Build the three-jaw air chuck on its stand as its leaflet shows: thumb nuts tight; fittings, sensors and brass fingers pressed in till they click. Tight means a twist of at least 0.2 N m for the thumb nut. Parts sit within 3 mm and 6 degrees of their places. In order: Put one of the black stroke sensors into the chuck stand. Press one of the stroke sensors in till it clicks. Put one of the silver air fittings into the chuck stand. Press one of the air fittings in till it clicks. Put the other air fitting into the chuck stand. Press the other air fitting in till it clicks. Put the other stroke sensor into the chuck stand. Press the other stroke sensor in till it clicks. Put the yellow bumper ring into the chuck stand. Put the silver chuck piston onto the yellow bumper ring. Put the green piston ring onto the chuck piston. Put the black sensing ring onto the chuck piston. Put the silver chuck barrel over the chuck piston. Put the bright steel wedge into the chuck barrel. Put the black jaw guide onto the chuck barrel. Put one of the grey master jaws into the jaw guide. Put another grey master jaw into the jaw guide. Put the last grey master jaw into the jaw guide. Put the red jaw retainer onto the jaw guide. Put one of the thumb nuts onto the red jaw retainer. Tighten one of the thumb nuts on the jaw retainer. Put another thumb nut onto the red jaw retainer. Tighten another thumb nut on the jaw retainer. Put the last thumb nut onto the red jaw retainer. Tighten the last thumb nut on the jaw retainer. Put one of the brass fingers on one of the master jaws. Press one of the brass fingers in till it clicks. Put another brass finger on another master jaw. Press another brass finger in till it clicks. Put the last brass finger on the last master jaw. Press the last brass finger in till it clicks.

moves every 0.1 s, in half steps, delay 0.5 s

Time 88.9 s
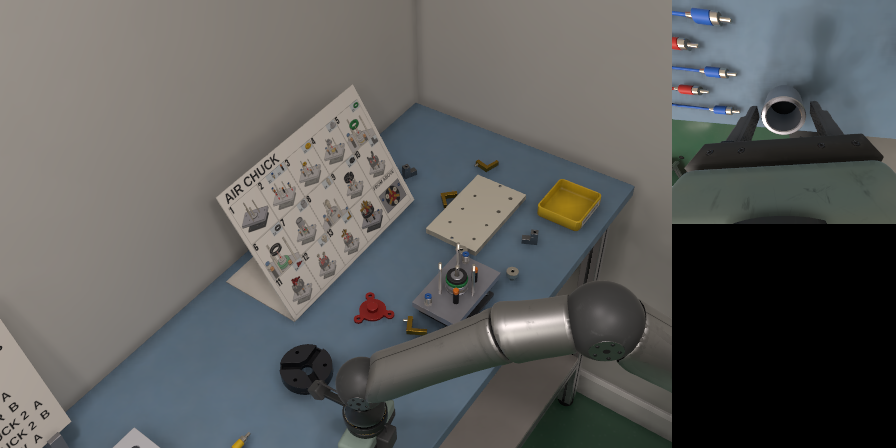C544 R483807422499600500547500588074e562704410

hold
R500498500
R502478501
R503454507
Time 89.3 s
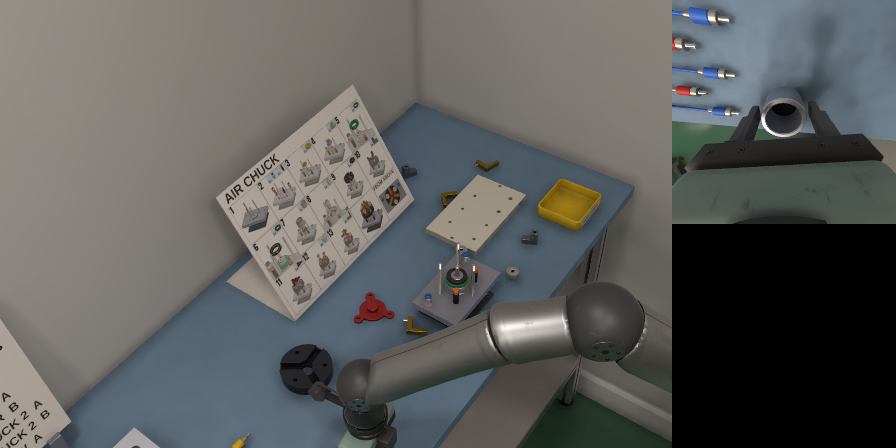C544 R484807422499600500547500588056e562704410

R509428520
R517412534498502499500
R528414553498504499500
R536430572501504498500
R541444582501504498500e535472519
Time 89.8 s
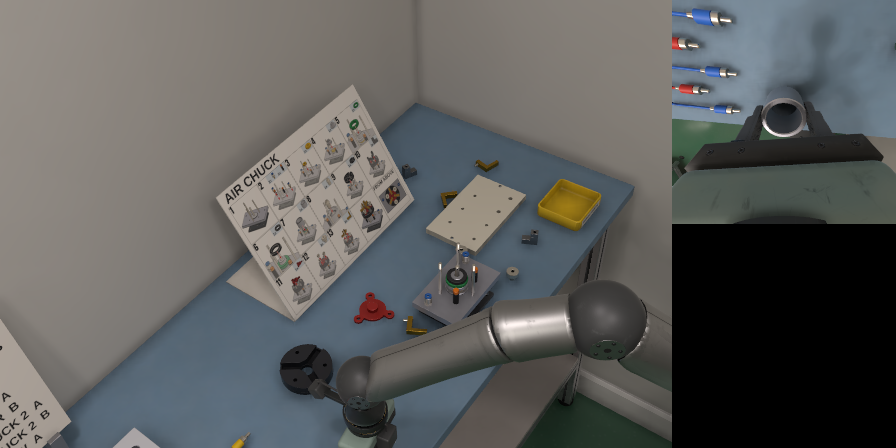C544 R484802422499600500547501588057e564702410

R545452587500506500500
R546456590500506500500
R546458590500506500500
R544456589500506500500
